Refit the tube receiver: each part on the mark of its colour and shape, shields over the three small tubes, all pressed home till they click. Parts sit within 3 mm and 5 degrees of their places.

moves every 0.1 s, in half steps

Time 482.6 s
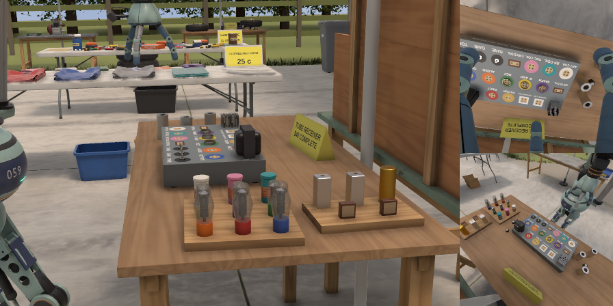C515 R441535661501600500519500598142t500418647i571541647m429541647e366442627

hold
R500506500
R498518499e500518500
R498530499e499536497
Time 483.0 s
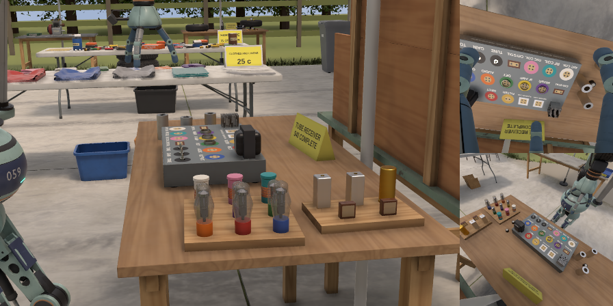C515 R441538660501600500518500598142t500418647i571541647m429541647e366443627

R496540501e499550497
R497546501500500500500e501550498
R502552501e502550501
R504546499e501546498
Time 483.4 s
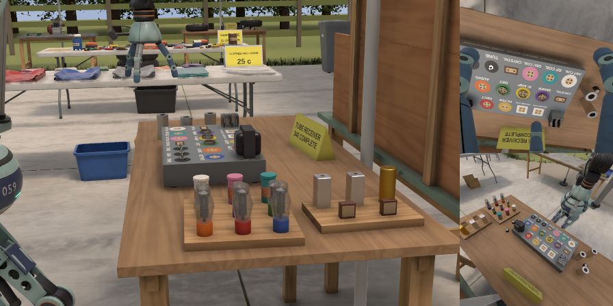C515 R441548661500600500518500598142t500418647i571541647m429541647e366454627

R503542499e501542498
R500538500e499540497
R500534500e499538497
R502538501e499540497
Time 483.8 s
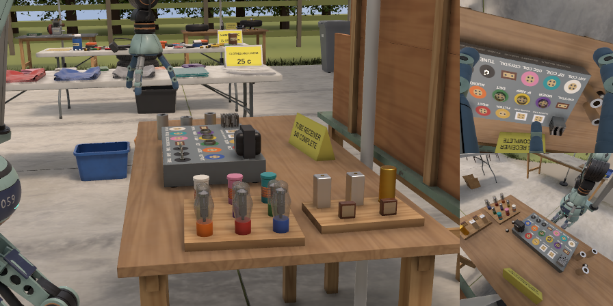C515 R441556661500600500518500598142t500418647i571541647m429541647e366462627

R502540501e501540498
R500542500e501540498
R500542500e501540498
R500538500e501540498
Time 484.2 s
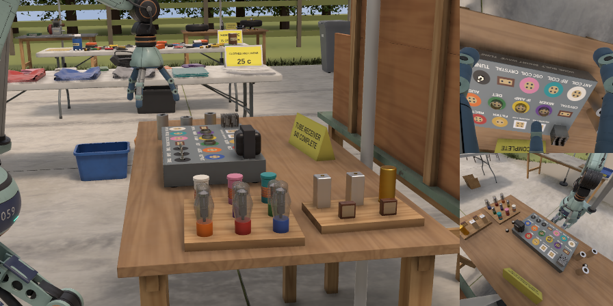C515 R441565661500600500519500598142t500418647i571541647m429541647e366471627

R500530500e497538495
R500514500e495524496
hold
hold
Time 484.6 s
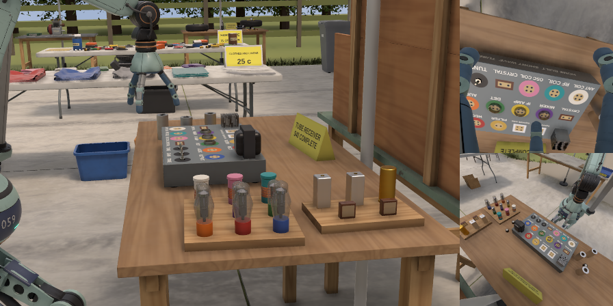C515 R441568661501600500519500598142t500418647i571541647m429541647e366477626

hold
hold
hold
B503499502
B512496509
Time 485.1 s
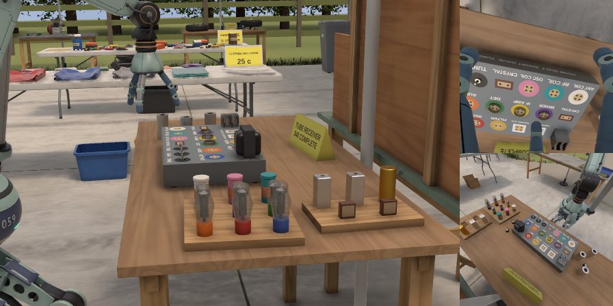C515 R441568661501600500518500598142t500418647i571541647m429541647e366476626

R503502499 B524492518
R506504495500500500500 B536489526
B546486532
B553484538
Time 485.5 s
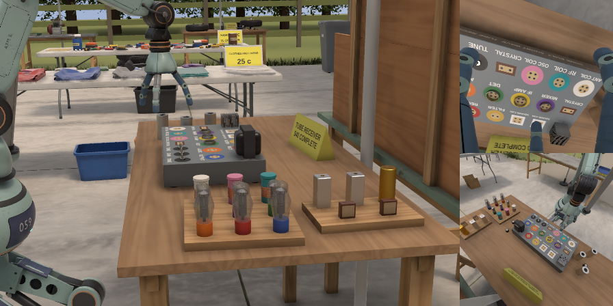C515 R453568661501600500510500600142t500418647i571541647m429541647e379476621

R502500501 B559482543
B561482544
B563482545
B560483544
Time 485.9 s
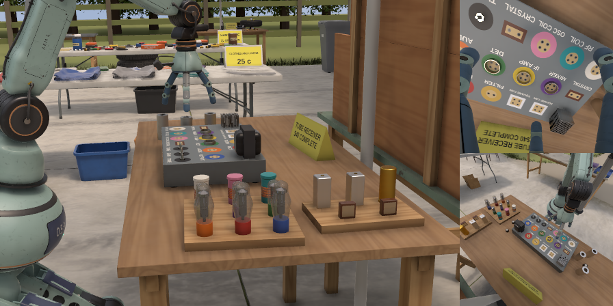C515 R471568664501600500497500600142t500418647i571541647m429541647e403476615

B555484540
B548486535
B538488528
B527491520
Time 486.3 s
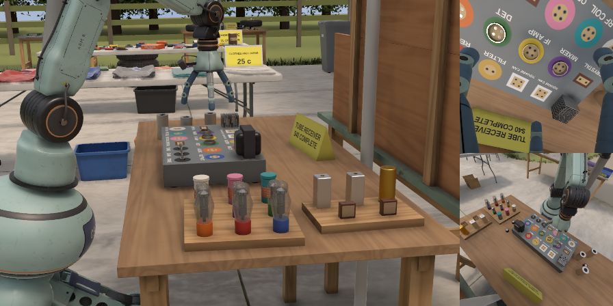C515 R485568668501600500487500599142t500418647i571541647m429541647e423476612

B516495512
hold
hold
hold
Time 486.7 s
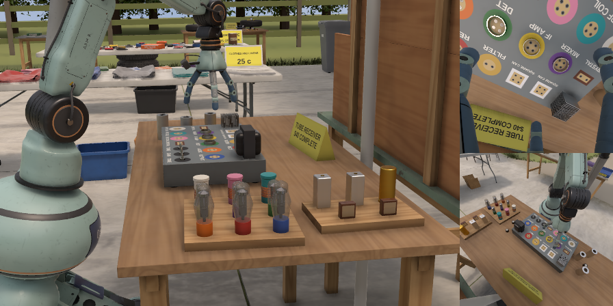C515 R486568669501600500485500599142t500418647i571541647m429541647e426476612

hold
hold
hold
hold
R507490485500502500500
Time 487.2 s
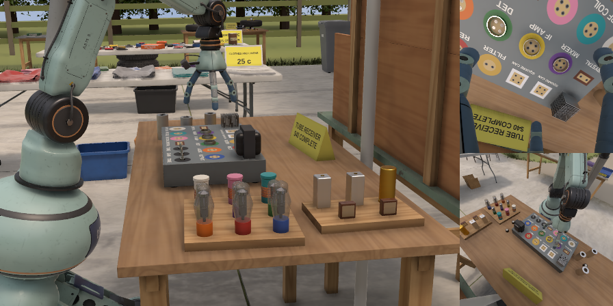C515 R486568669501600500485500599142t500418647i571541647m429541647e426476611

R517482468500506500500t500505500i495497500m505497500
R531484443500510500500t500512500i490494500m510494500
R541490423500514500500i490494500m510494500
R547496412500516500500t500509499i491495499m509495499
